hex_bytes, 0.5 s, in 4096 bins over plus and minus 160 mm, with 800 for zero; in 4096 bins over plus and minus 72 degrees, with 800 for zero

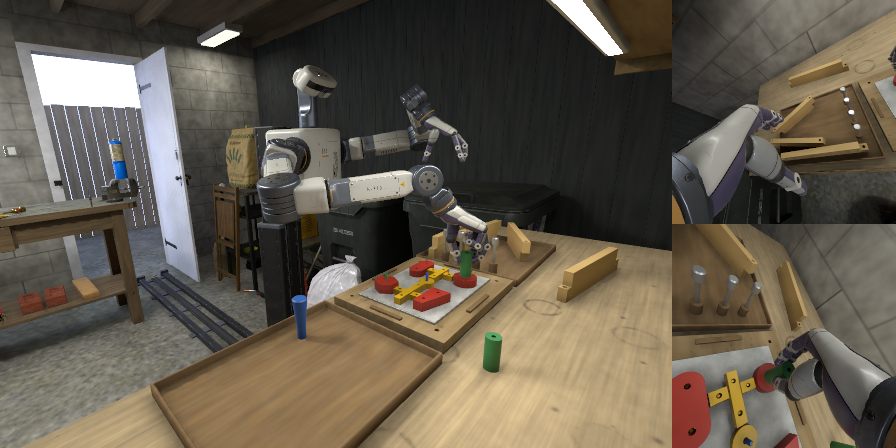R 303 285 755, 3 100 -3, 100 -3 0, 16, tips 16 30 124, 24 59 126, 7 63 125, -10 43 56, -22 41 51. L 352 69 1111, 0 100 0, -90 0 44, 96, tips 15 12 123, 21 -106 124, 4 -106 125, -13 -107 122, -28 -104 102. Base. Camera 384, -1 24 97, 100 4 0

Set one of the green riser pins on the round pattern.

807801818800800800FCD7F778A83180F8428157F9831811800800800800800800800800800800800800000800800800800800800800800800800800800800800800800800800
